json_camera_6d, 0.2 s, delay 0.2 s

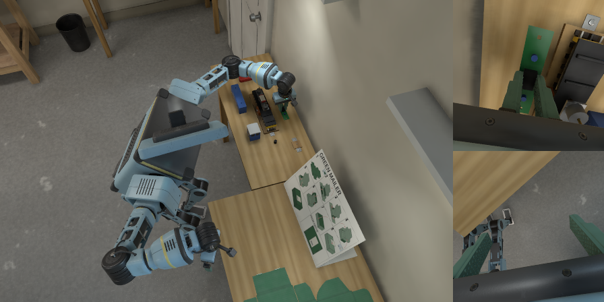R -52 383 1378, 4 51 86, -20 85 -50, 110. L 297 -226 1943, 6 51 86, -96 26 -9, 17. Base. Camera 1645, -4 -51 -86
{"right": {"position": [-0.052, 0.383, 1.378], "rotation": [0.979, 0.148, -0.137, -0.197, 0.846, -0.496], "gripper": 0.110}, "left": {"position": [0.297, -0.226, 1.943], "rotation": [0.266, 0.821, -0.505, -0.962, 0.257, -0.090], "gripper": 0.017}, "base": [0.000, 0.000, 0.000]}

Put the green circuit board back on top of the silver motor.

{"right": {"position": [-0.052, 0.383, 1.378], "rotation": [0.979, 0.148, -0.138, -0.197, 0.845, -0.496], "gripper": 0.110}, "left": {"position": [0.226, -0.291, 1.921], "rotation": [0.267, 0.821, -0.505, -0.962, 0.255, -0.095], "gripper": 0.000}, "base": [0.000, 0.000, 0.000]}
